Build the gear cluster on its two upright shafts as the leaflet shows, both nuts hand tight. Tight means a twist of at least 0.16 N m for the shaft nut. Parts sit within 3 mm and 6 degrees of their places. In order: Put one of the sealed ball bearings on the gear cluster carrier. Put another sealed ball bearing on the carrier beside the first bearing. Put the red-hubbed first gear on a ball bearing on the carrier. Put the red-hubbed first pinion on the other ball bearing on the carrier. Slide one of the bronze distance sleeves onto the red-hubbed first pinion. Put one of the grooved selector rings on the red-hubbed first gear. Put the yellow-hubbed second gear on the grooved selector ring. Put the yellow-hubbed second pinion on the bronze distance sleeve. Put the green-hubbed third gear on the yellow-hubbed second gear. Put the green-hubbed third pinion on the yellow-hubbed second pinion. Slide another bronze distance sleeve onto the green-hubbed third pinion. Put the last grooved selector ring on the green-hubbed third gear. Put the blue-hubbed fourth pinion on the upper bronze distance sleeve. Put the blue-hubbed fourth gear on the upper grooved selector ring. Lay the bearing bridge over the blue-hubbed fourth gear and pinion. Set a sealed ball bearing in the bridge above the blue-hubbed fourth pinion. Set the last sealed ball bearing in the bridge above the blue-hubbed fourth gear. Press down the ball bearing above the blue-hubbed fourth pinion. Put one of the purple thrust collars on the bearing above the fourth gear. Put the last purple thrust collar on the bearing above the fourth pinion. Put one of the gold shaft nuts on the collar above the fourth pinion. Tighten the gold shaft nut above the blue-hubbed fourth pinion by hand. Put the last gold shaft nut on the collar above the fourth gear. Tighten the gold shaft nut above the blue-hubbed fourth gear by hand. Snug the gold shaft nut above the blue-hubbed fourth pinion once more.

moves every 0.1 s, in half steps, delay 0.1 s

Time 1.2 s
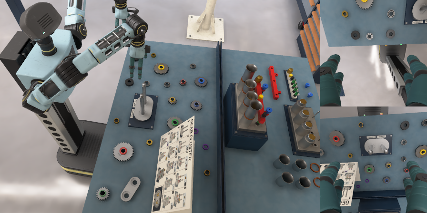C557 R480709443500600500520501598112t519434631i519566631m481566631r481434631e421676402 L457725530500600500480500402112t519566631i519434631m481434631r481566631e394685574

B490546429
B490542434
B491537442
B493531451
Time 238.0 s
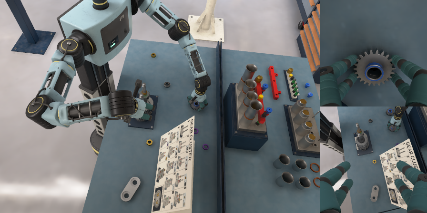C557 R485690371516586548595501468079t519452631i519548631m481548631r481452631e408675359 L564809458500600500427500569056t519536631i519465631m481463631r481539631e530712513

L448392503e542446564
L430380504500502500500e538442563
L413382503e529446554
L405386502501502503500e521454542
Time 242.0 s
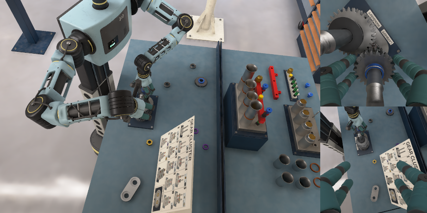C557 R485690371516586548595500468079t519452631i519548631m481548631r481452631e408675359 L485775458500600500432500573065t519541631i519461631m481459631r481544631e534706514

Lt499505500i500493500m500495500r500503500
hold
hold
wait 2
L498490504
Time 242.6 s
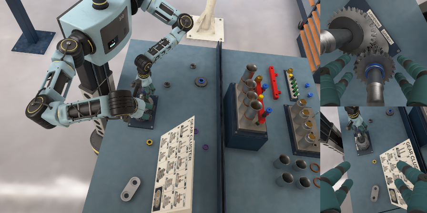C557 R485690372516586548595500468079t519452631i519548631m481548631r481452631e408675359 L485775458500600500431500573081t518549631i519452631m481452631r481549631e534706515

L498476504
L498454504
L502434505499498502500
L515426511500486500500
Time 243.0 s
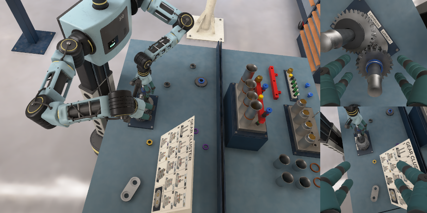C557 R485690371516586548595500468079t519452631i519548631m481548631r481452631e408675359 L485769458500600500431500573081t518549631i519452631m481452631r481549631e535704515

L533428519500472500500
L559444535500452500500
L587464550502434501500t500505500i500495500m500494500r500505500e520468594
L610488562502424501500
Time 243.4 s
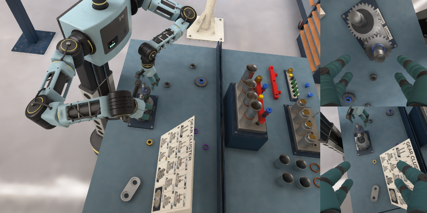C557 R485690371516586548595500468079t519452631i519548631m481548631r481452631e408675359 L492758461499600499419500558081t518549631i519452631m481452631r481549631e538699521

L622510569502424501500
L628528572501428498500
L626540571501432498500
L625548568501436498500i500499500
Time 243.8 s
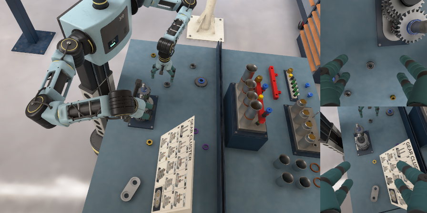C557 R485690372516586548595500468079t519452631i519548631m481548631r481452631e408675359 L514760473499600500401499516090t518553631i519447631m481447631r481553631e539695542

L623554568501440498500
L623560568501442498500
L621564567501442498500e485492539
L620566566501442498500
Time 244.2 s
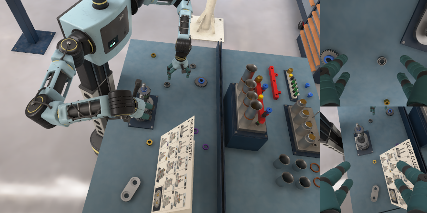C557 R485690372516586548595500468079t519452631i519548631m481548631r481452631e408675359 L536770484499600500402498478091t518553631i519447631m481447631r481553631e534694557

L616568564501442498500
L614572564499440497500
L612574563499438497500
L609574561500436496500
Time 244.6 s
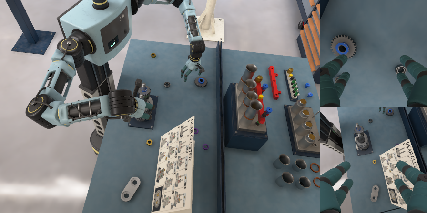C557 R485690372516586548595500468079t519452631i519548631m481548631r481452631e408675359 L557782495498600500417498444091t518553631i519447631m481447631r481553631e533694560

L600570555502438496500
L578556541501450498500
L553540528501464498500
L527522514499480497500
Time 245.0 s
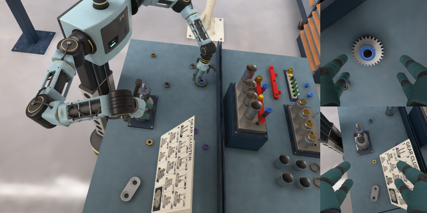C557 R485690372516586548595500468079t519452631i519548631m481548631r481452631e408675359 L574794504498600500441499419091t518553631i519447631m481447631r481553631e533699556

hold
hold
L498498499
hold
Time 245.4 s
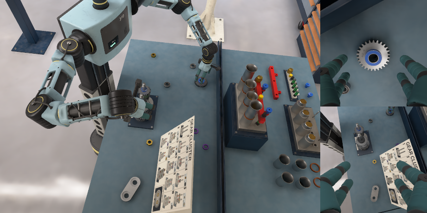C557 R485690372516586548595500468079t519452631i519548631m481548631r481452631e408675359 L577796505499600499446499416091t518553631i519447631m481447631r481553631e533701555

hold
hold
L498500499
L497498497
hold
